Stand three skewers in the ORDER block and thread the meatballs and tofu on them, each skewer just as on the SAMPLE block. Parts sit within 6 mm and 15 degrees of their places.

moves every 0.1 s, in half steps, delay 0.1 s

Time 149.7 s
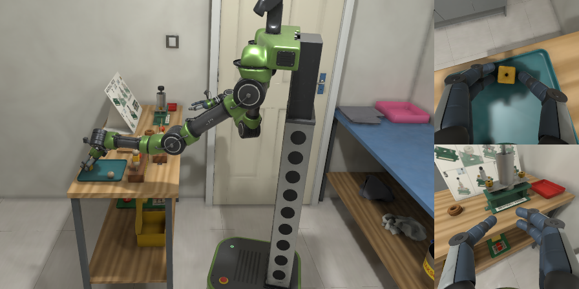C525 R470695803412534532534500594032t500474646i512524647m488524647e551693721 L356718650448584516530500595038t500528645i512473647m488473646e465662607

Li500505500
Lt500496500i500505500m500505500
Lt500496500i500505500m500505500
Lt500496500i500505500
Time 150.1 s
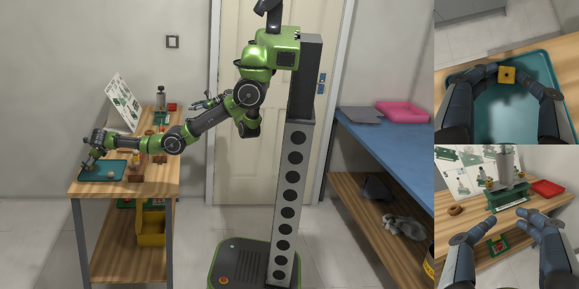C525 R470695803412534532534500594032t500474646i512524647m488524647e551693721 L356718650448584516530500595026t500522645i512479647m488479646e465662607

Lt500498500i500505500m500505500
Li500501499m500501499
Lt500497499i500501499m500501499
hold
Lt500496499i500502500m500502500
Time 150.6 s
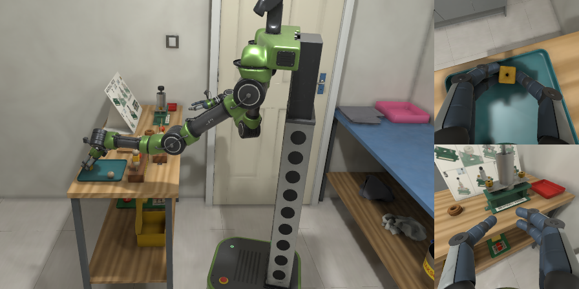C525 R470695803412534532534500594032t500474646i512524647m488524647e551693721 L356718650448584516530500595024t500522645i512480646m488480646e465662607

Li500503500
hold
hold
hold
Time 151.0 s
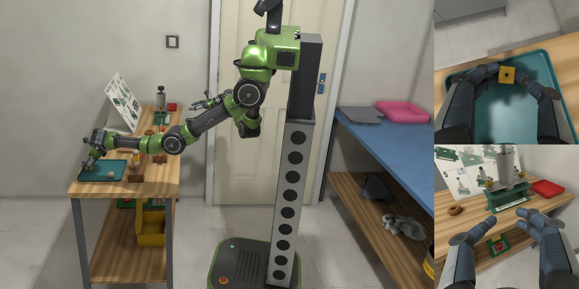C525 R470695803412534532534500594032t500474646i512524647m488524647e551693721 L356718650448584516530500595023t500521645i512480647m488480647e465662607

L502480498
L504460501
L517436511500498500500
L534422526500494500500
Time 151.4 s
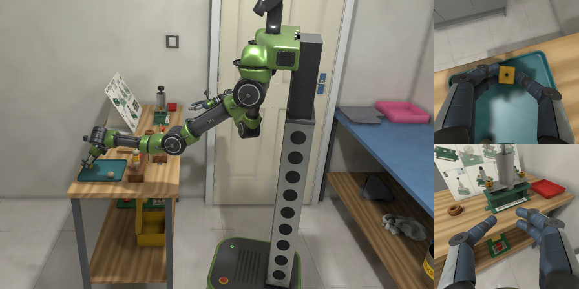C525 R470695803412534532534500594032t500474646i512524647m488524647e551693721 L357714651448584516530500595023t500520645i512481647m488480647e466663607

L559420548500490500500
L581428567500486500500
L595436580500484500500
L598440582500484500500
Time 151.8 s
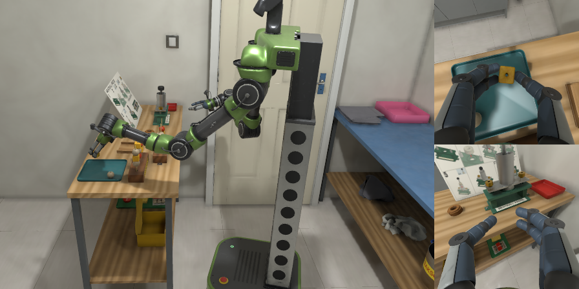C525 R470695803412534532534500594032t500474646i512524647m488524647e551693721 L368701660447584512523500597023t500520645i512481647m488480647e475671611

L598440582500484500500
L598440582500482500500
L598440582500482500500
L600440585502482500500
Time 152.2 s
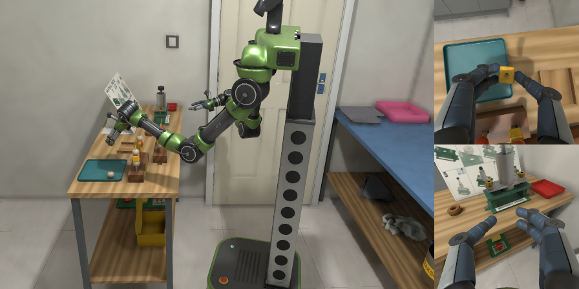C525 R470695803412534532534500594032t500474646i512524647m488524647e551693721 L384692674446584507514501599023t500520645i512481647m488480647e484676617

L598440584502484500500
L598440584500484500500
L598442582500482500500
L598442582500482500500
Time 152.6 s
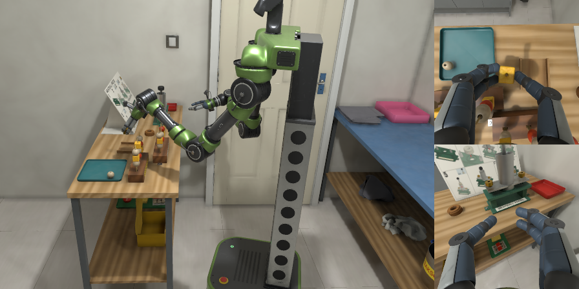C525 R470695803412534532534500594032t500474646i512524647m488524647e551693721 L400682688445584502504500600023t500520645i512481647m488480647e491678625

L593444577500484500500
L582448568500486500500
L567460553500490500500
L547470538502492500500
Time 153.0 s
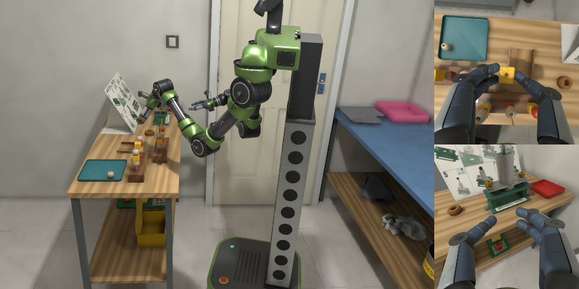C525 R470696803412534532534500594032t500474646i512524647m488524647e551693721 L414674700445584497496501600023t500520645i512481647m488480647e495676633

L529482521
hold
hold
hold
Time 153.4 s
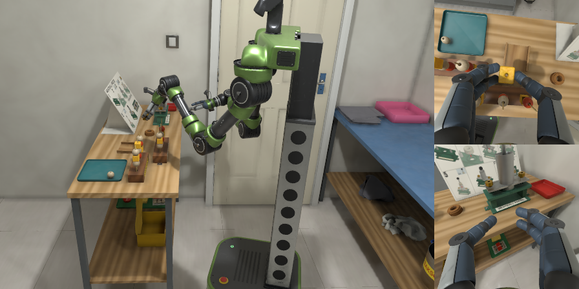C525 R470695803412534532534500594032t500474646i512524647m488524647e551693721 L418672703445584497494500600023t500520645i512481647m488480647e497676635

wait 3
L520498499
L540498500
L566498502
L580498505
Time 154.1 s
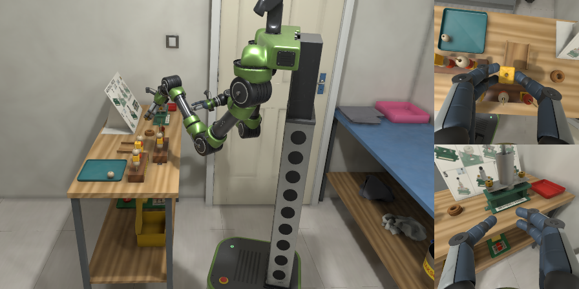C525 R470696803412534532534500594032t500474646i512524647m488524647e551693721 L422672703445584497494500600023t500520645i512481647m488480647e499677635

L585504503
L575510502
L551520500
L528526500
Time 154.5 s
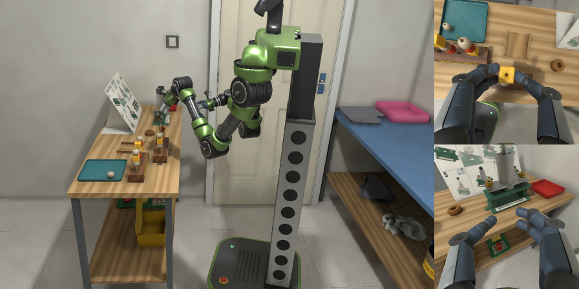C525 R470695803412534532534500594032t500474646i512524647m488524647e551693721 L435674704445584497494500600023t500520645i512481647m488480647e506681633

L512530498
L504534499
L502544498
L500556498
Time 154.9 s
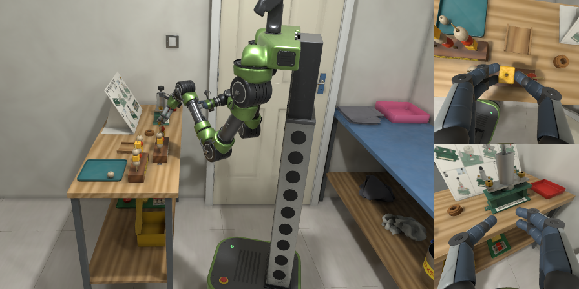C525 R470696803412534532534500594032t500474646i512524647m488524647e551693721 L436679704445584497494500600023t500520645i512481647m488480647e508683631

L500558498
L501552496
L501534496500500500500
hold
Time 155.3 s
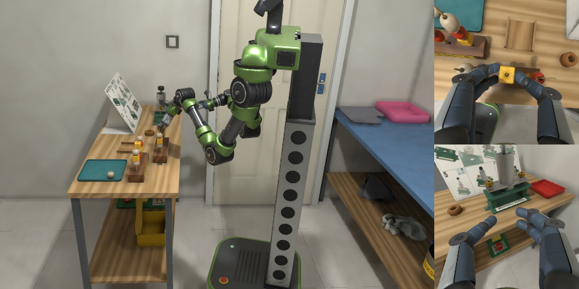C525 R470695803412534532534500594032t500474646i512524647m488524647e551693721 L436687704445584497494500600023t500520645i512481647m488480647e510685628

hold
hold
hold
Lt500499500i500502499
Li500501500m500501500
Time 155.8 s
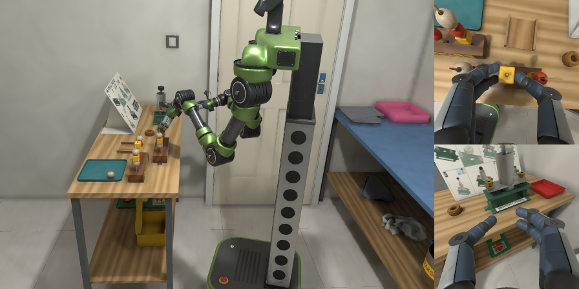C525 R470695803412534532534500594032t500474646i512524647m488524647e551693721 L436689704446584497494500600023t500520645i512481647m488480647e511686627

Lt500501500i500499500m500499500
Lt500502500i500497500m500497500
Lt500504500i500496500m500496500
Lt500505500i500495500m500495500
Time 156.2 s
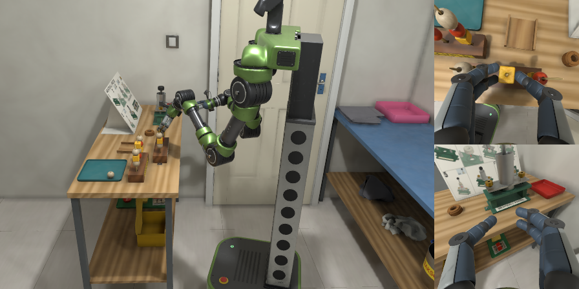C525 R470695803412534532534500594032t500474646i512524647m488524647e551693721 L436689704446584497494500600027t500523645i512479647m488478647e511686627

Lt500506500i500493500m500494500
Lm500495500
Lt500503500
hold
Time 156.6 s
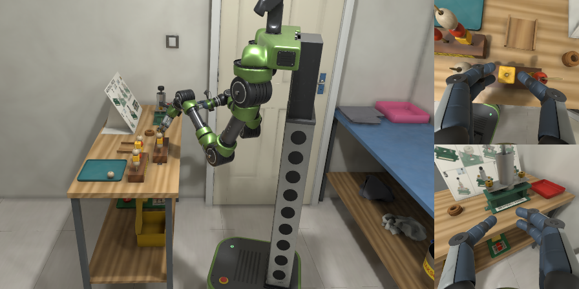C525 R470695803412534532534500594032t500474646i512524647m488524647e551693721 L436689704446584497494500600038t500528645i512473647m488473647e511686627

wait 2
L500480498
L500460498
L499428494
L494408487500498498500
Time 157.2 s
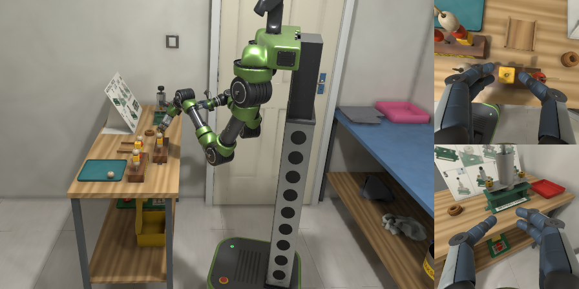C525 R470695803412534532534500594032t500474646i512524647m488524647e551693721 L436685704446584497494500600040t500529646i512472647m488472647e509684629

L477400464499494496500
L461410441497490493500
L441436414495488491500
L429462398496486489500
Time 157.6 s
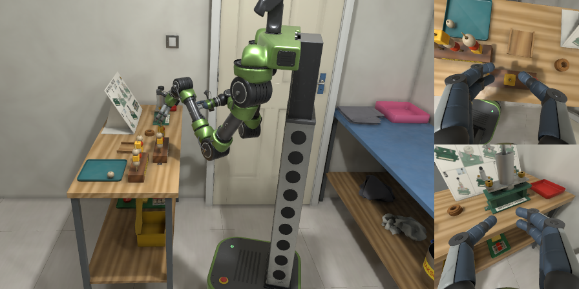C525 R470696803412534532534500594032t500474646i512524647m488524647e551693721 L431671698448585494491501600040t500529646i512472647m488472647e502680633

L423482387496484487500
L421494384496484487500
L421502384498484488500
L421514384498482488500
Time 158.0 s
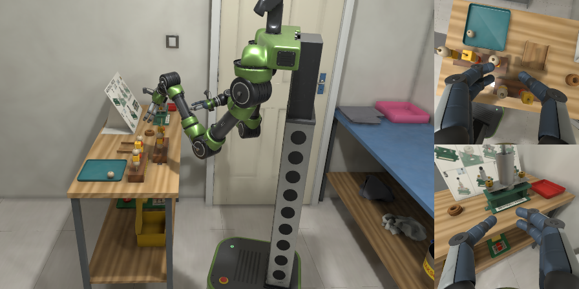C525 R470695803412534532534500594032t500474646i512524647m488524647e551693721 L419668680455588488482504598040t500529646i512472647m488472647e493678628

L423530387498482488500
L426548393498484488500
L431566400498486488500
L438582407498486489500
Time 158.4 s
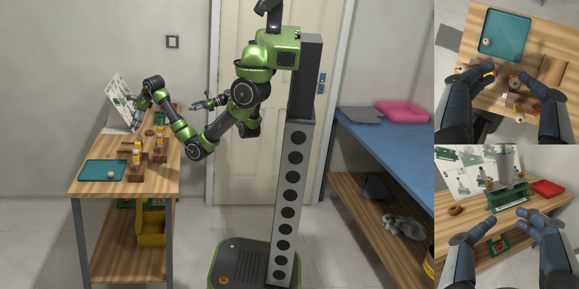C525 R470695803412534532534500594032t500474646i512524647m488524647e551693721 L406673662463591483474507596040t500529646i512472647m488472647e487677620

L444596416498488489500
L448604421499488492500
L449608425499490492500
L453608428499490494500
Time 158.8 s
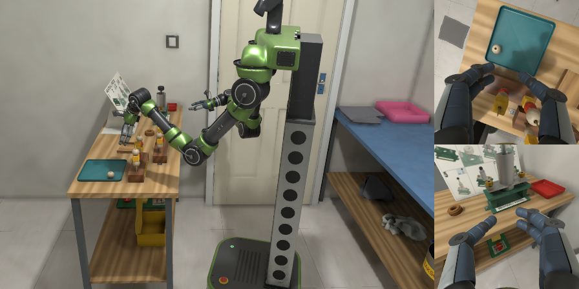C525 R470695803412534532534500594032t500474646i512524647m488524647e551693721 L396689649470593480467510594040t500529646i512472647m488472647e487679613

L456602432499490494500
L461590439501490494500
L469570451501492496500
L478550462
